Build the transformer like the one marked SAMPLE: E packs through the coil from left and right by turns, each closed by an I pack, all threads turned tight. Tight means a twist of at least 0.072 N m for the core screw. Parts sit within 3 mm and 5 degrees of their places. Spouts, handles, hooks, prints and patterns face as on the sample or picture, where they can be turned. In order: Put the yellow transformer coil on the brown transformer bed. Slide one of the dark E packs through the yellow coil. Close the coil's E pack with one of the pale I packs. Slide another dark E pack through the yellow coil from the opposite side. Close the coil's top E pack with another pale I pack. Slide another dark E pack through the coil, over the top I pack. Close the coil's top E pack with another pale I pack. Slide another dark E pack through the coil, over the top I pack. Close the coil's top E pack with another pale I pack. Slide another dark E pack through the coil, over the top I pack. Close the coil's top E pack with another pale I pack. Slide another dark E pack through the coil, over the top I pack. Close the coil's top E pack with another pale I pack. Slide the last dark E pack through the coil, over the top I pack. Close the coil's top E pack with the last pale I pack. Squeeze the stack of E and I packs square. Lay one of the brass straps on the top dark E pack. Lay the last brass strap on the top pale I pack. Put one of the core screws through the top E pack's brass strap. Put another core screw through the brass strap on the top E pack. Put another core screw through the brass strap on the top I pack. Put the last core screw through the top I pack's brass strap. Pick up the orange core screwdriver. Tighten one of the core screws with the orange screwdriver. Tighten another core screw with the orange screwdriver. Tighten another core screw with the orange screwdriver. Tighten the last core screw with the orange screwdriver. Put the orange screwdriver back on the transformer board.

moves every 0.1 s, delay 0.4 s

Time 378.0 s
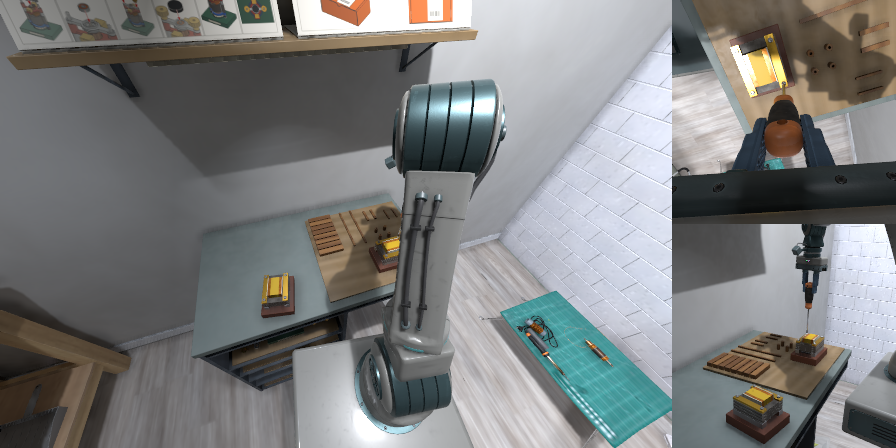C547 R560622382500600500492500600031e531529308

R499503499499559501500
R499503500499559501500e486505507
R498504500499559501500
R498504500499558501500
R498504500500558501500
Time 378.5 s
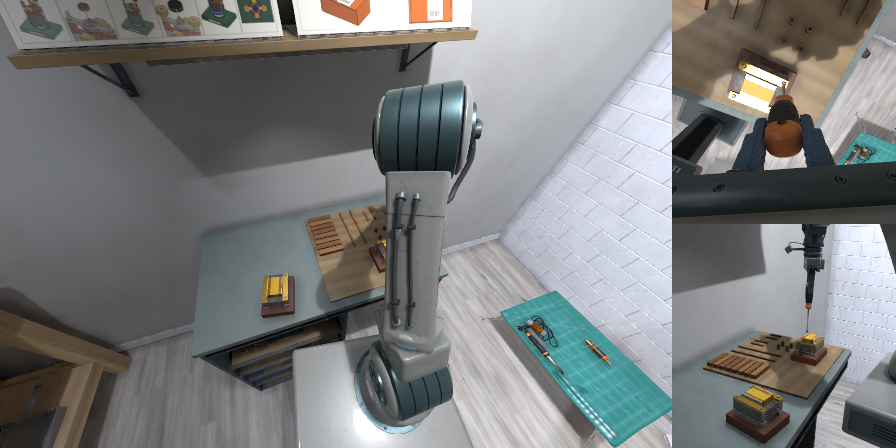C547 R560622382500600500575500566031e526530309

R499504500500558501500e482507508
R499504500500559501500e480509510
R498504500500559501500e479510510
R498504500500559501500e480511510
R499503500500558501500e480512510
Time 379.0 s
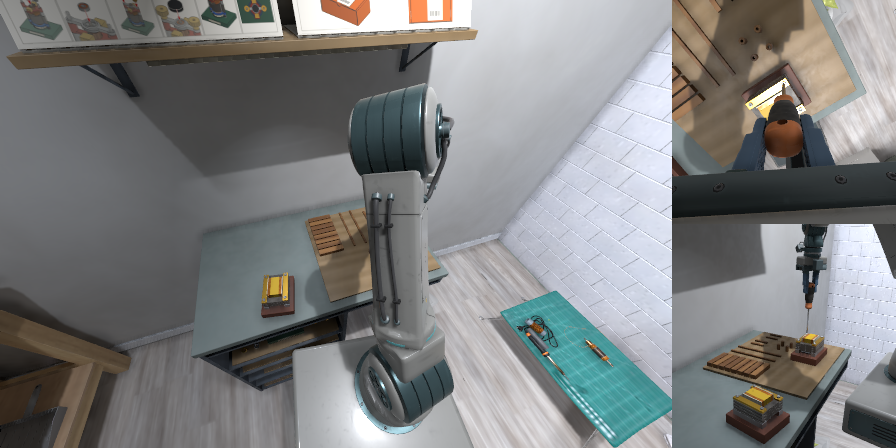C547 R559622382499600500596501473031e519532312

R499503501500558501500
R499503501500558500500
R499503501500558500500
R499503500500558500500e476520514
R499503500500559500500
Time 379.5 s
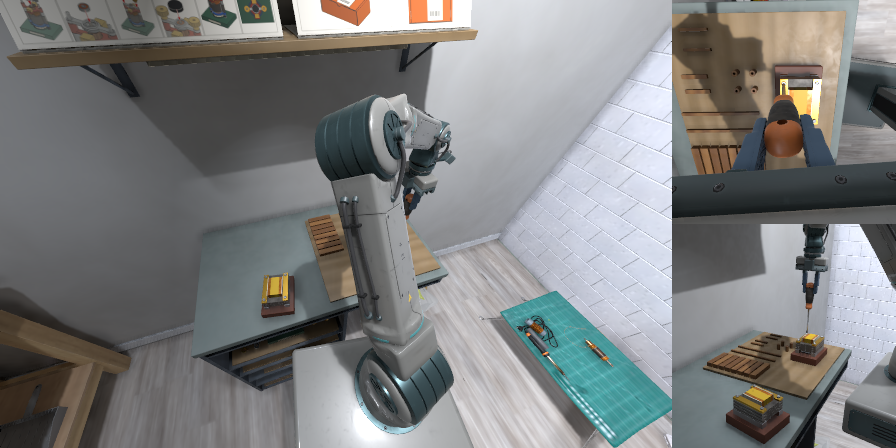C547 R559622382499600501529501404031e509537316

R499503500500559499500
R499503500499558499500
R500503500499558500500e481526516
R500503500499555500500
R499503500499537499500
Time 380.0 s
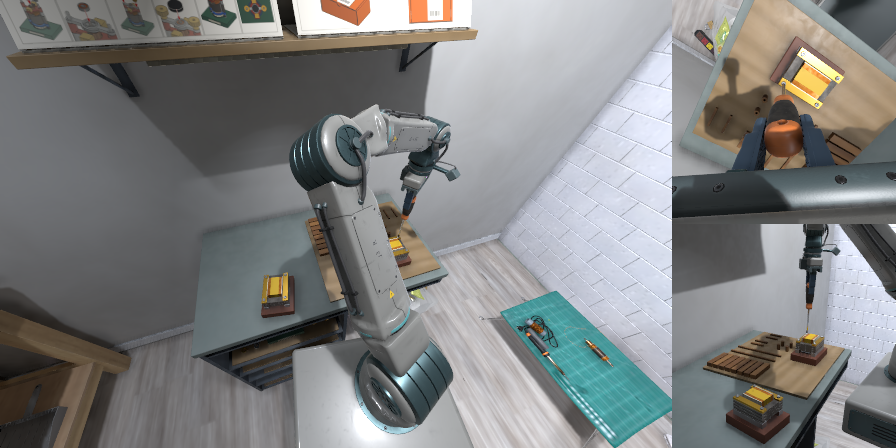C547 R559622382499600501428500430031e497547323

hold
hold
hold
R500500499
R501497499499497500500
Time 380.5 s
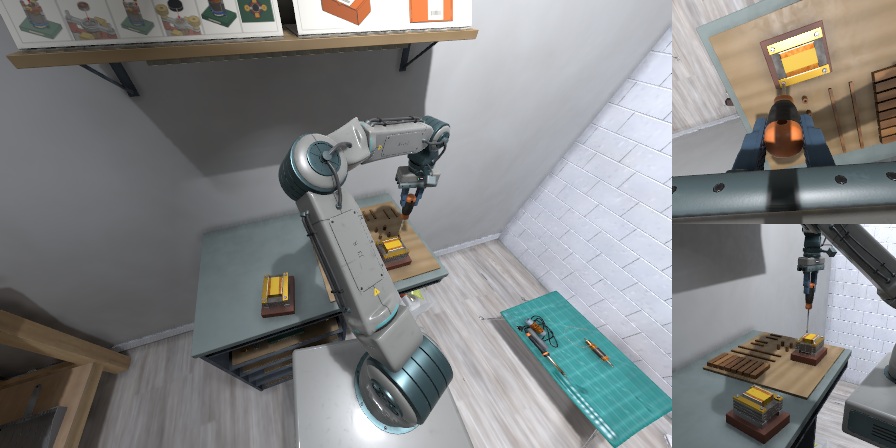C547 R559622383500600501400500494031e491555328

R501497499499479500500
R501498499499458500500
R500500500500446500500e514479488
R500500500500443500500
R500500500500443500500
R500499500500443501500e520480486
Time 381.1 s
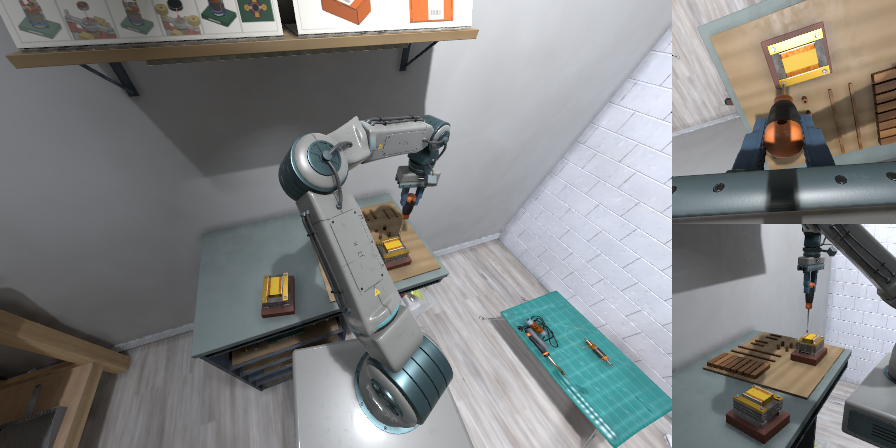C547 R559621382499600500401499484031e492553327

R500499500500443501500
R500499500500443501500
R499499500500443500500e520485488
R500499500501443501500
R500500500500443501500
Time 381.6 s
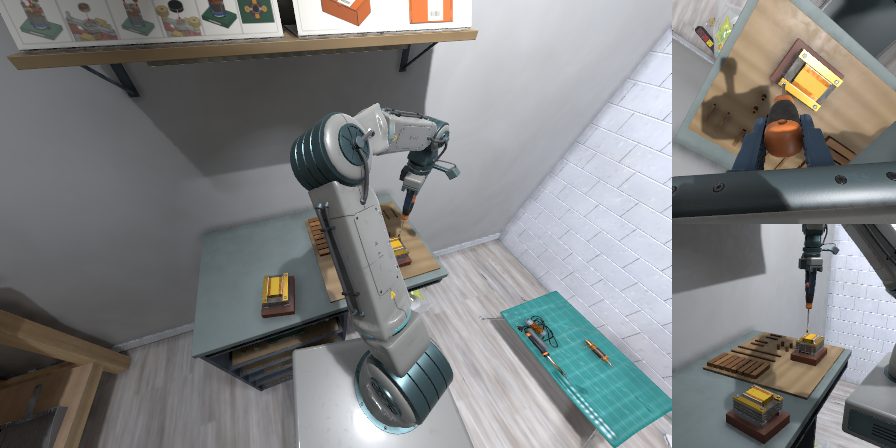C547 R559622382499600500458500409031e501543321

R500500500500443501500
R500500500500443500500e516491492
R499500500501443500500
R499500500500443500500
R500499500500443501500
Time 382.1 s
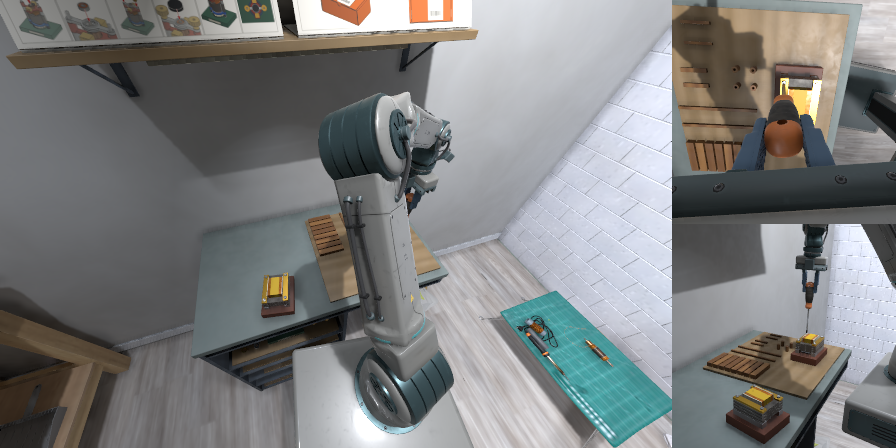C547 R559622382498600500553501415031e512535315

R501500500500443501500e514496495
R500500500500443501500
R500500500500443500500
R500500499500443500500
R501500499500443500500
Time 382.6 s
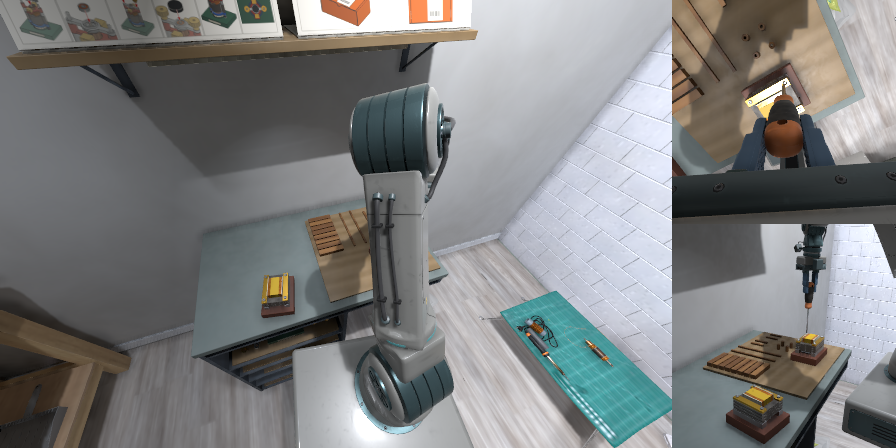C547 R559622382499600500600502508031e522531311

R500500499500443500500
R500500500500443500500e507498498
R500500500500447500500
R500502500500465500500
R500505499500489500500
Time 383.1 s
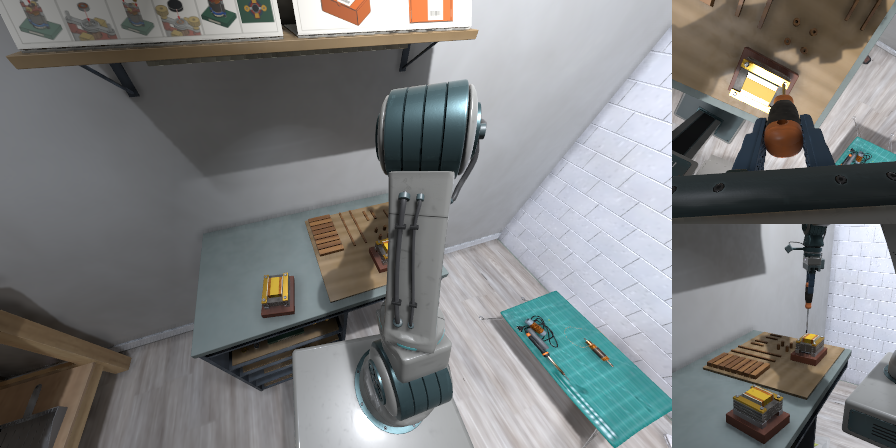C547 R559622382499600500556501583031e527530309

R500505499500520500500
R500505500499543500500
R500505500498555500500
R500505500499558500500
R499505499499559500500e485505507
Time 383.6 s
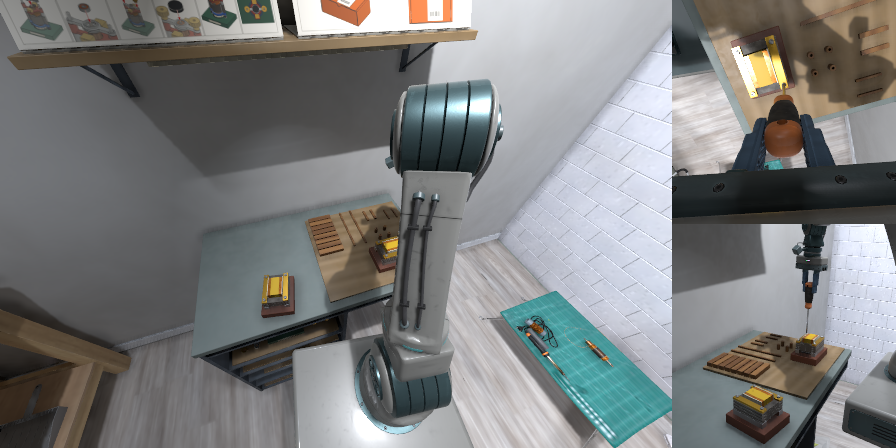C547 R559622382499600500490500599031e530529308

R498504500499559501500
R498504500499558501500
R498504500499558501500
R499504500500559502500
R499504500500559502500e483507509
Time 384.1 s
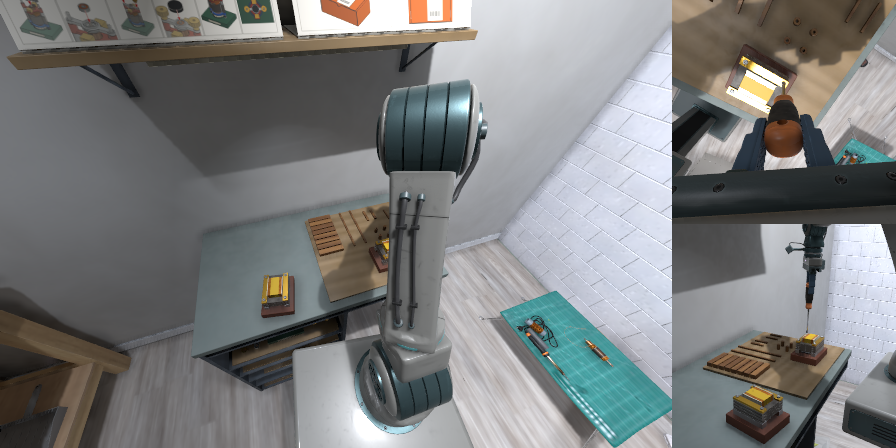C547 R560622382499600501569500573031e526530310

R498504500500559501500
R497504501499558501500
R498504501500558501500
R499504500500558501500
R499504500500559501500e478513511
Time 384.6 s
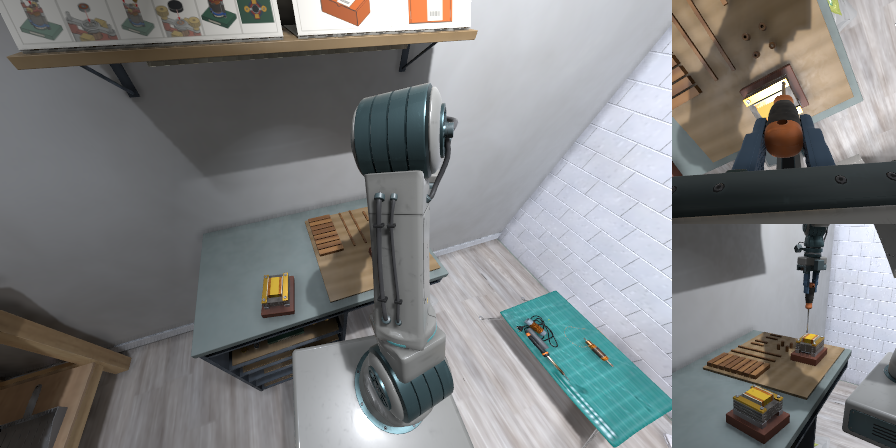C547 R560622382499600501596502472031e516533313

R498504501500559501500e476516513
R498504501500559500500
R499503501500558500500
R500503500500558500500
R500503500500559500500e478522515
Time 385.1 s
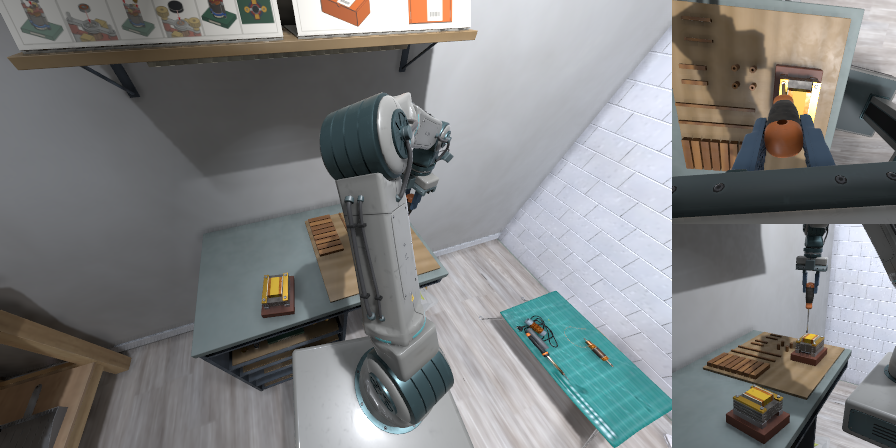C547 R559622382499600501539501408031e510537316

R499503500500559500500
R499503500499558499500
R500503500499558500500
R500503500499555500500e482526516
R500503500499537499500
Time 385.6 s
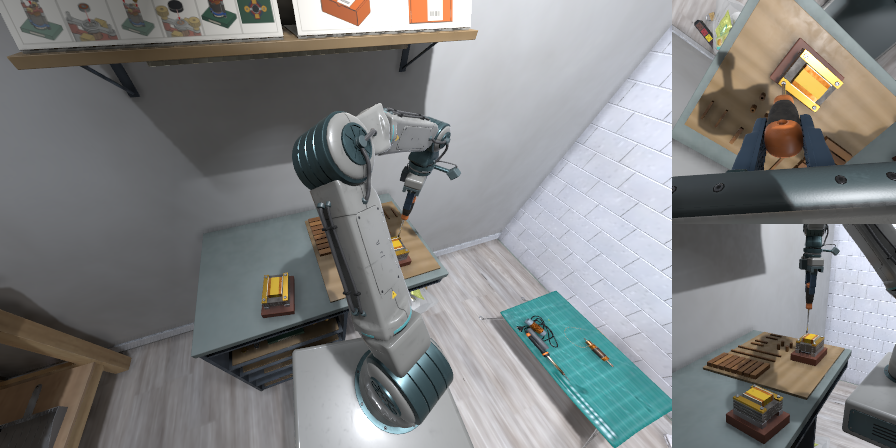C547 R559622382499600501435500424031e497547324

R499503500499516499500
hold
hold
hold
R500500500
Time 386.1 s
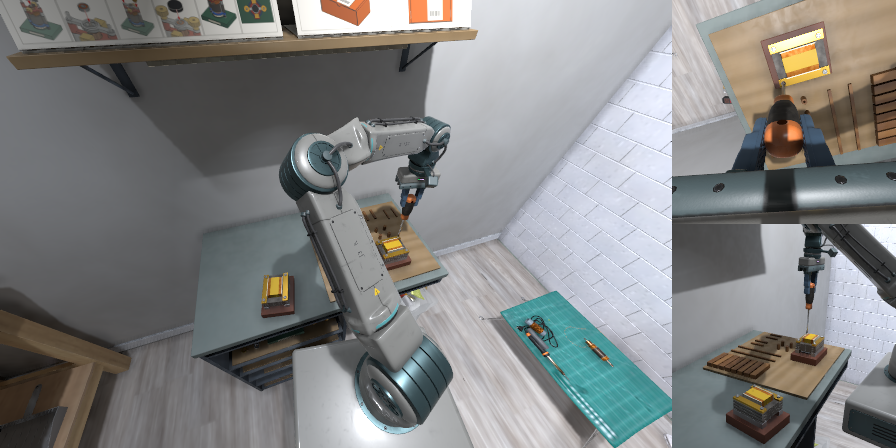C547 R559622383499600501400499494031e491556329

R500497500499497500500
R500497500499478500500
R500498499500458500500
R500499499500446500500
R500500500500443500500e516478486
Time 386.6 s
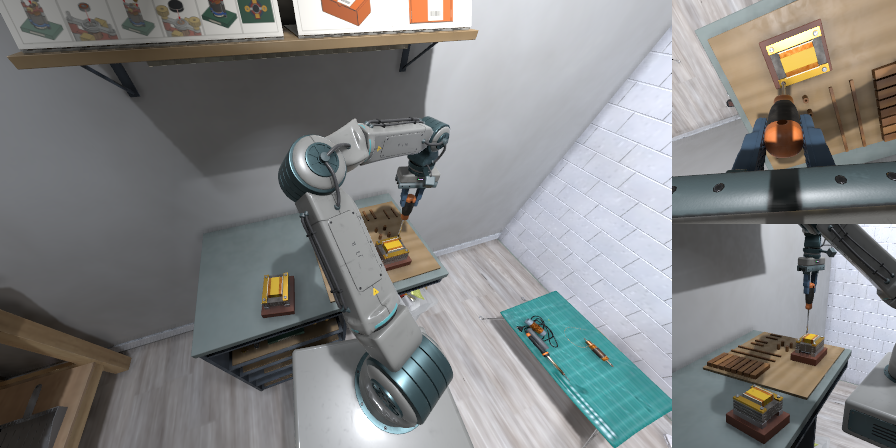C547 R559622383499600501400499495031e491556329

R500500500500443500500
R500500500500443501500
R500499500500443501500e521482487
R500499500500443501500
R499499500500443500500
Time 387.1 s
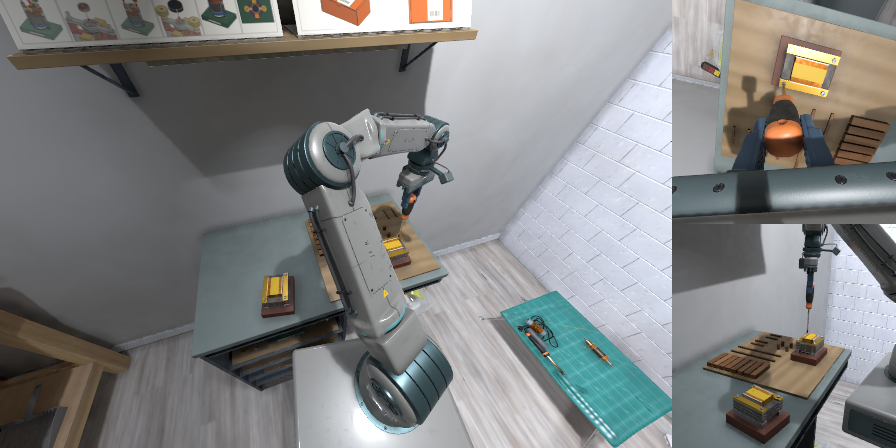C547 R559622382500600500433500426031e498545323

R500499500501443500500
R500499500501443501500e519488490
R500500500500443501500
R500500500500443500500
R500500500500443500500
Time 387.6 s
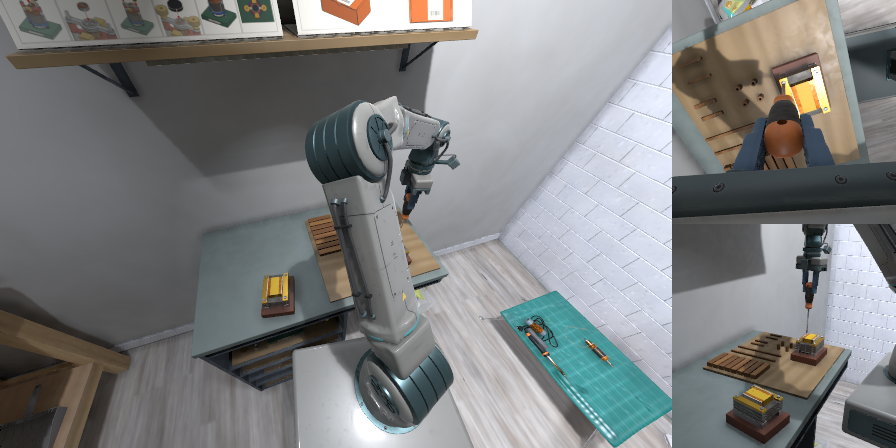C547 R559622382499600500526500403031e509536316

R500499500501443501500
R500500500500443501500e515494495
R500500500500443501500
R500500500500443500500
R500500499501443500500
